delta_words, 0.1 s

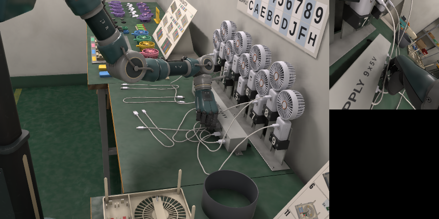R 184 655 995, -2 100 -7, 20 -7 -98, 0, tips 14 43 107, 18 56 110, 7 45 62, -10 43 56, -22 42 51. Base. Camera 1470, 2 51 86, 100 -4 0

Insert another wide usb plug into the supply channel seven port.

R right 13 up 4 away 5 tipright 1 open 1t509525478i506474478m500500500r500500499l500500500 B500500500
